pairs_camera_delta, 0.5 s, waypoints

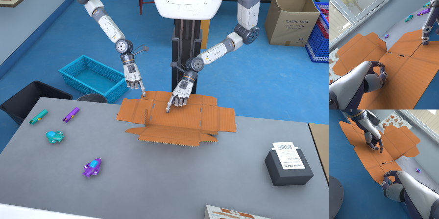R -138 -107 1244, 5 73 69, 34 63 -69, 0, tips 32 78 95, 29 110 121, 5 40 64, -10 38 59, -22 38 54. L 56 -14 1174, -12 82 55, 48 -44 76, 0, tips 33 -78 95, 29 -110 121, 5 -40 64, -10 -38 58, -22 -38 54. Base. Camera 1608, -1 -68 -74

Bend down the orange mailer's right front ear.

R: position x=+20 y=+43 z=+37 rotation rx=-0.8 ry=+5.4 rz=-5.8 thumb thumb_x=+0 thumb_y=+0 thumb_z=+0 index index_x=+0 index_y=-1 index_z=+1 middle middle_x=+0 middle_y=+0 middle_z=+0 ring ring_x=+0 ring_y=+0 ring_z=+0 little little_x=+0 little_y=+0 little_z=+0 | L: position x=+2 y=+4 z=+4 rotation rx=+1.1 ry=+0.5 rz=-1.0 thumb thumb_x=+0 thumb_y=+0 thumb_z=+0 index index_x=-2 index_y=+7 index_z=+3 middle middle_x=+0 middle_y=+0 middle_z=+0 ring ring_x=+0 ring_y=+0 ring_z=+0 little little_x=+0 little_y=+0 little_z=+0 | base forward=+0 left=+0 turn_left=+0.0
